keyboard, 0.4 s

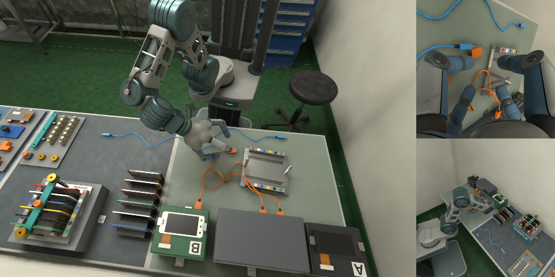R 46 603 362, 70 71 5, 55 -49 -67, 56, tips 0 -37 158, 38 0 158, 0 38 157, -38 0 157. Base. Camera 689, 0 84 54, 100 0 0

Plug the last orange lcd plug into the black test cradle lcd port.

> d1 f22 l4 x4 thumb 0 2 0
